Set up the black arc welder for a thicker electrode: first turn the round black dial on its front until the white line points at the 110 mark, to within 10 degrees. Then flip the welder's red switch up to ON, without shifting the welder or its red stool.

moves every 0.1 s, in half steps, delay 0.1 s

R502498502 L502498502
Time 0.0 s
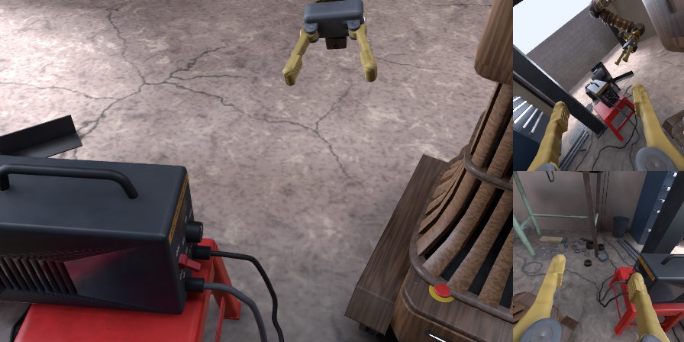C544 R524594400485529405404519521100e495514447 L596569328415507551549541577100e689503304

R500502502502500502500 L502498502
R498506500506498506500
R492512495513498513500
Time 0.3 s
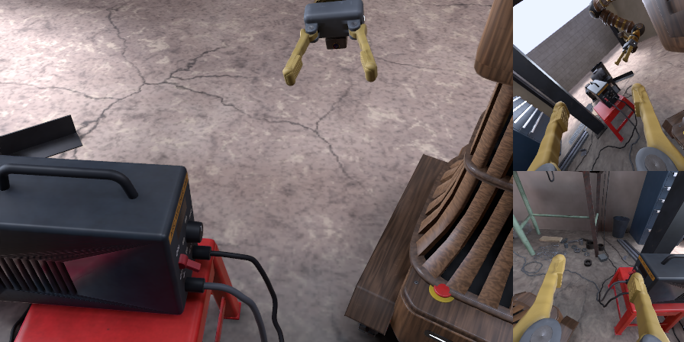C544 R524594400485529406404519521100e495514447 L596568328415507551549541577100e689503304

R488518493519496519500
R483524489527496524500
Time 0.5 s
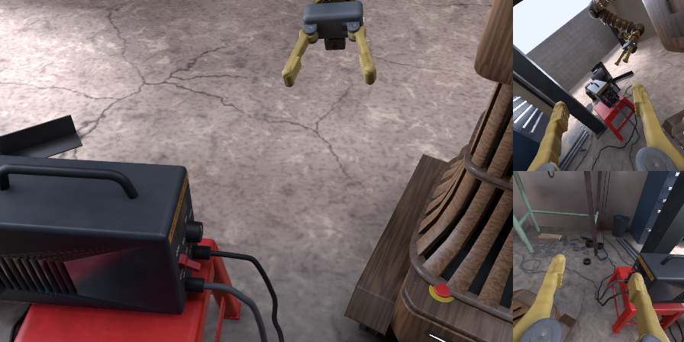C544 R523595400485532406403515521100e495514446 L596568328414507551549541577100e689503304

R481532487530494528500
R479534485532494530500
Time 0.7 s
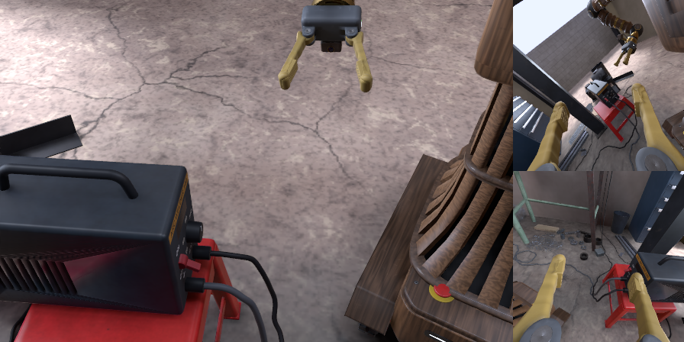C544 R522598399484537409402507520100e495512444 L596568328414507551549541577100e689503304

R479538487534494532495
R477538484534494532500
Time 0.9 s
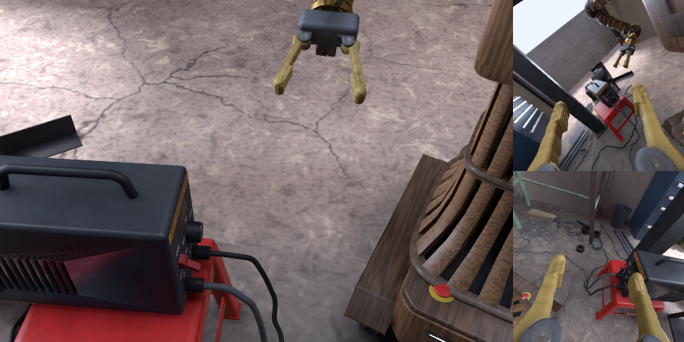C544 R520601397482544412402496519100e496511440 L596568328414507551549541577100e689503304

R477538484536494532490
R477538482534494532500
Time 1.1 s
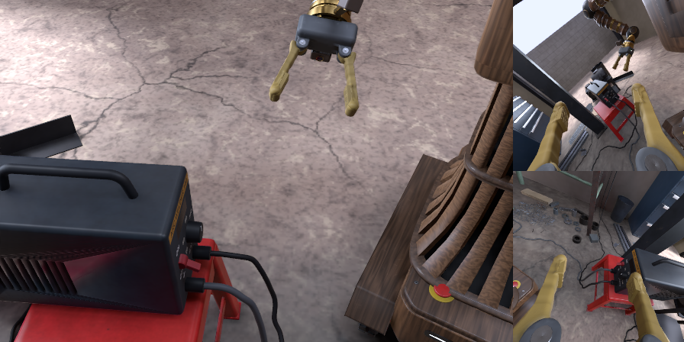C544 R518604396478551417402485516095e496510436 L596568328414507551549541577100e689503304

R477540484534494532493
R477540484534496534500
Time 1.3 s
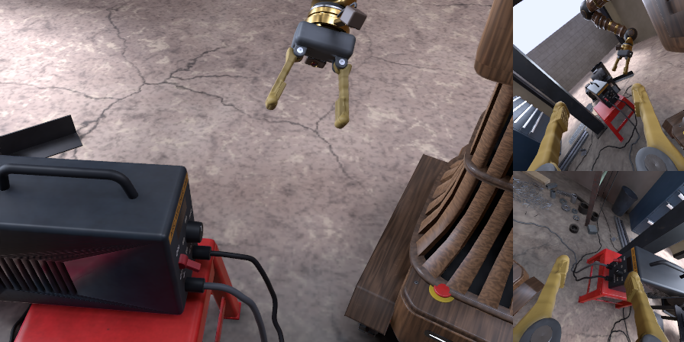C544 R516608394475557422404474512090e497510431 L596568328414507551549541577100e689503304

R477540482536496534494
R477540482536494532500
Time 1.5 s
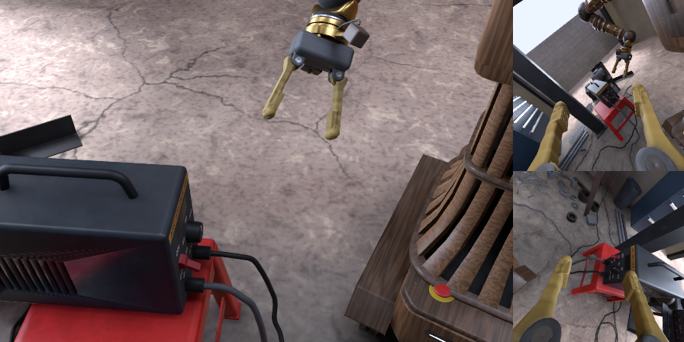C544 R514611392470562428407463507083e497511425 L596568328414507551549541577100e689503304

R477540482534494532493
R475540482534494532500
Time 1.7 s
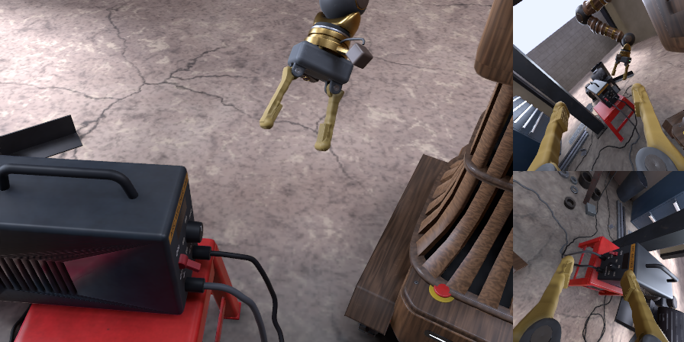C544 R511615390464566434411454501077e499512418 L596568328414507551549541577100e689503304

R475540482534496532494
R475538482534494532500
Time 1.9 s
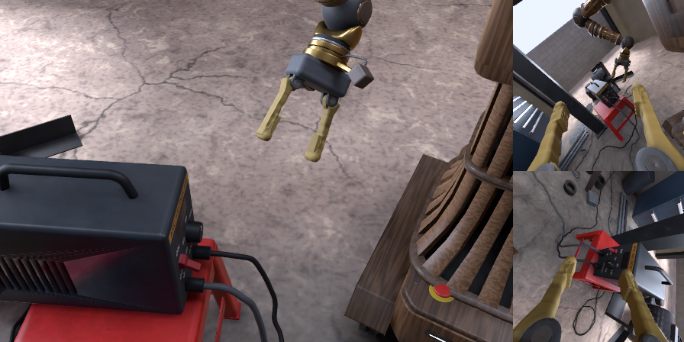C544 R509619389459569441416446494070e501514410 L596568328414507551549541577100e689503304

R475538482534494532494e548526411
R475538482534494532500e550528417
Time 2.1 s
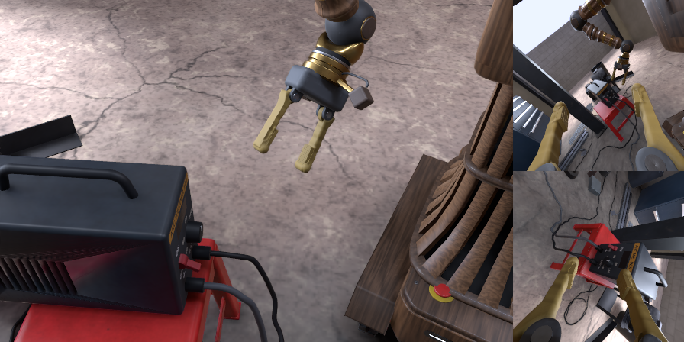C544 R507622387453571447422439487064e504516402 L596568328414507551549541577100e689503304

R475538482536496532495
R475536482536496532500
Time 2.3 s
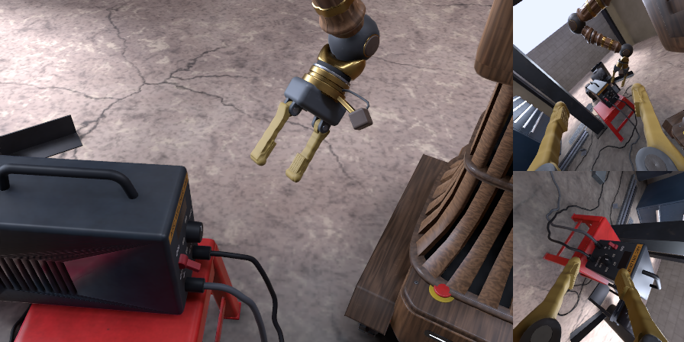C544 R505626385447571453429433479058e508518395 L596568328414507551549541577100e689503304

R475536484534496534500
R475534484534494532500
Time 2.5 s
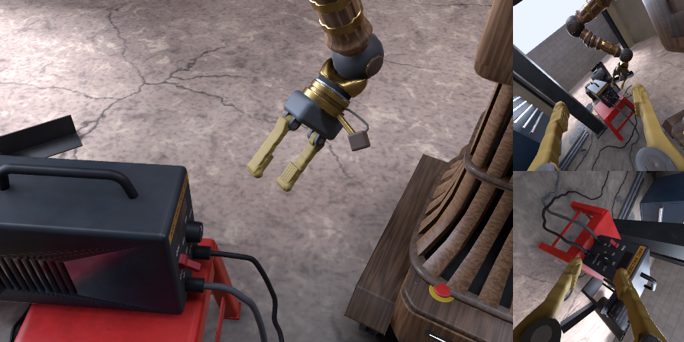C544 R502629383441570460436429470053e513521388 L596568328414507551549541577100e689503304

R475534484534494532497
R473532484534494532500e558544448
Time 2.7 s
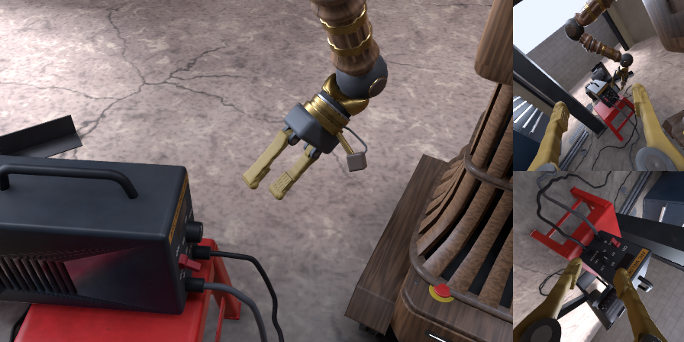C544 R500632382435568466444427462053e518525382 L596568328414507551549541577100e689503304

R473530486534496534500e555552457
R473528486534496534500
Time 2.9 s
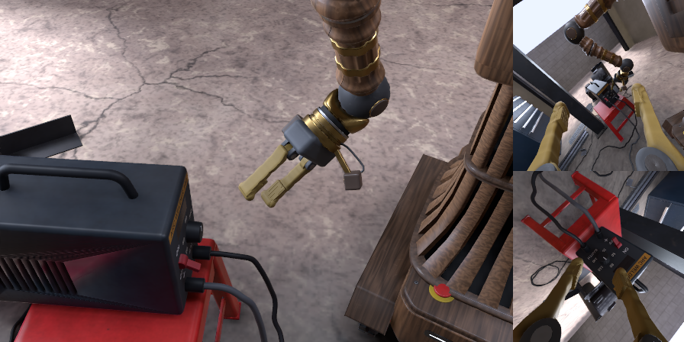C544 R497635380429564472452426453050e523528377 L596568328414507551549541577100e689503304

R473526486534494532500
R473528486534494532500
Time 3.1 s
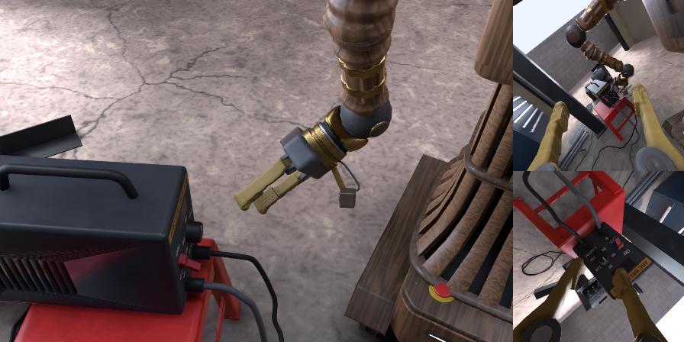C544 R495638379423559477460427445050e528533374 L596568328414507551549541577100e689503304

R473526488534494532500
R473524488534494532500
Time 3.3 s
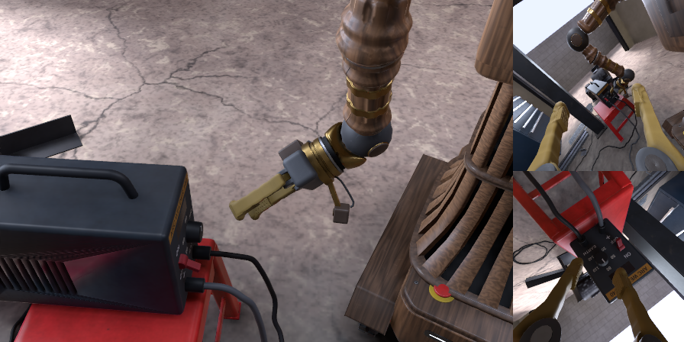C544 R492641378418554481468429437050e532538371 L596568328414507551549541577100e689503303

R471522490534496532500
R469520490534496532500
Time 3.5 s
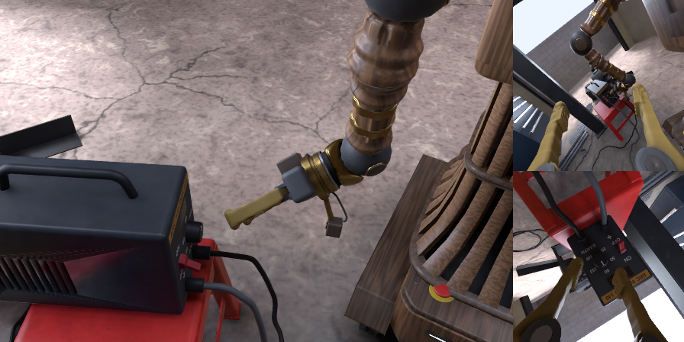C544 R490643376413547485476434429050e537543370 L596568328414507551549541577100e689503303

R467520490532496530500
R466516492525496524500
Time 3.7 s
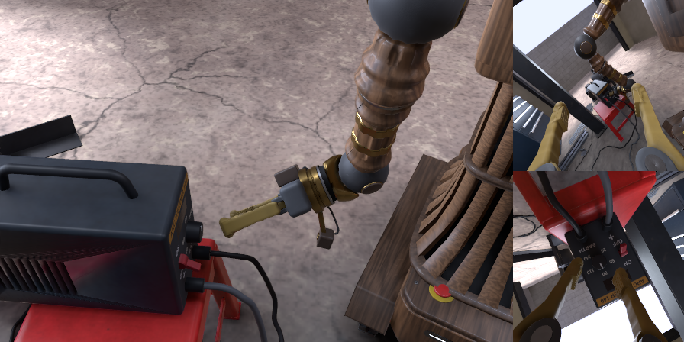C544 R487645375409540489483440422050e540548369 L596568328414507551549541577100e689503303

R470514492517496517500
R478508497
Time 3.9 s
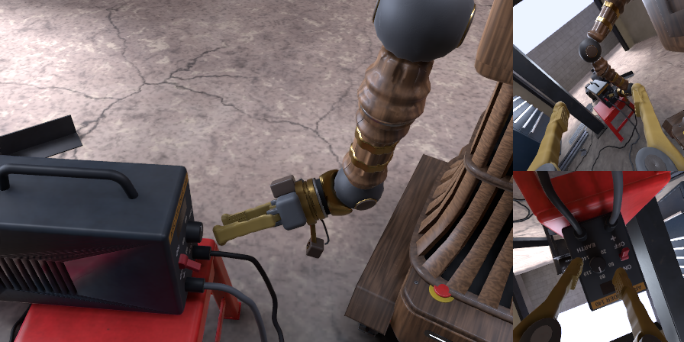C544 R484647374406533491489446417050e542553370 L596568328414507551549541577100e689503303

R488504499504498504500
hold
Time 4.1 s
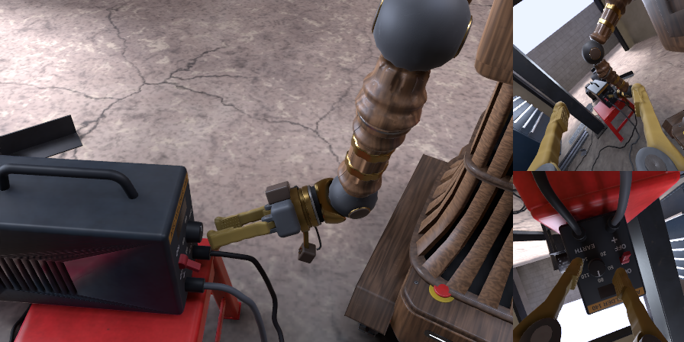C544 R482648374405530491492448415050e542556371 L596568328414507551549541577100e689503303

hold
R502496502500500500500
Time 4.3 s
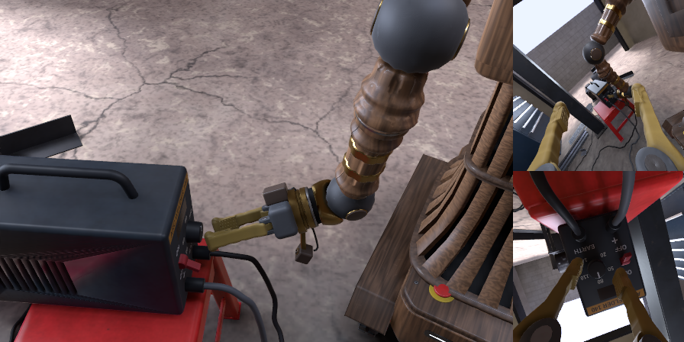C544 R481648374405529491492449414050e542557371 L596568328414507551549541577100e689503303

hold
R500496502
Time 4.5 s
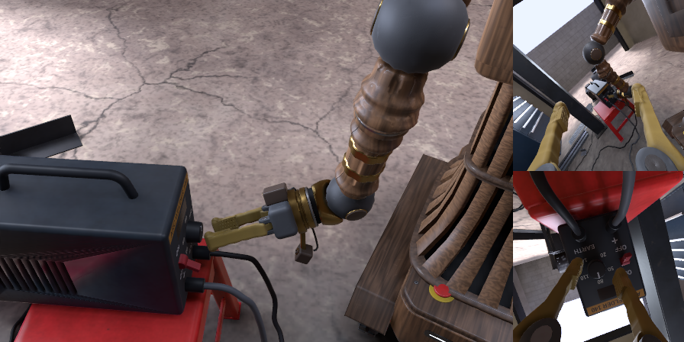C544 R481648374405530491492449414050e542557371 L596568328414507551549541577100e689503303

R492498503
R482498503500502500500
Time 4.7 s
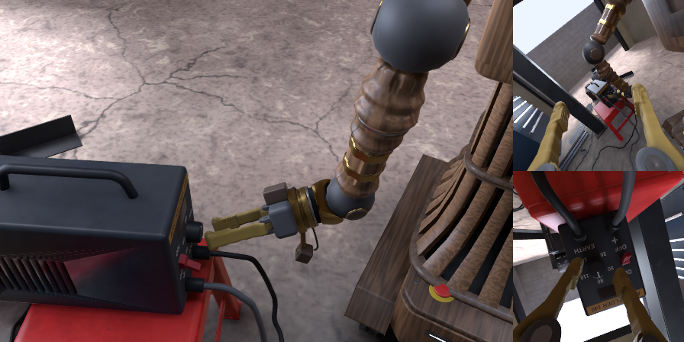C544 R481648374405530491492449414050e542557371 L596568328414507551549541577100e689503303

R472498504
R468498504
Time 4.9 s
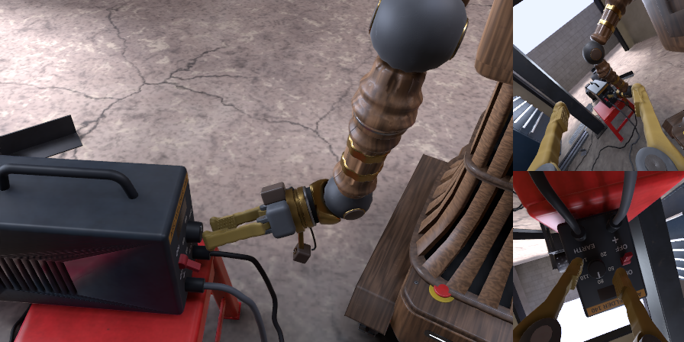C544 R480648374405529491492449414050e541557372 L596568328414507551549541577100e689503303

R472498504
R478498505
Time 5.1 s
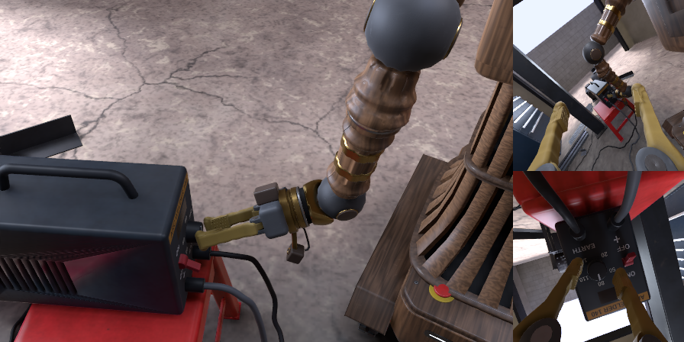C544 R477648374405530492492449414050e540557372 L596568328414507551549541577100e689503303

R486498505
hold
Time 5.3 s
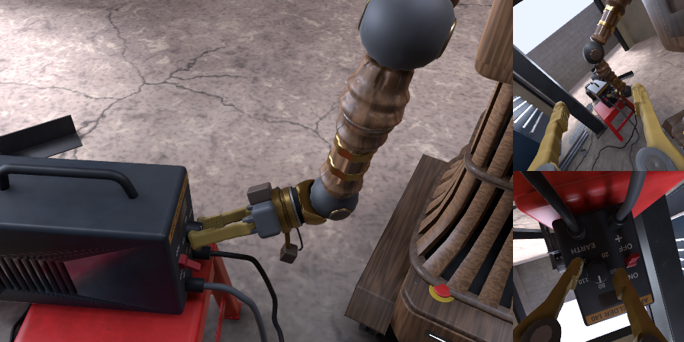C544 R474648374405530492492449414050e539557373 L596568328414507551549541577100e689503303

hold
R500498502498500500470
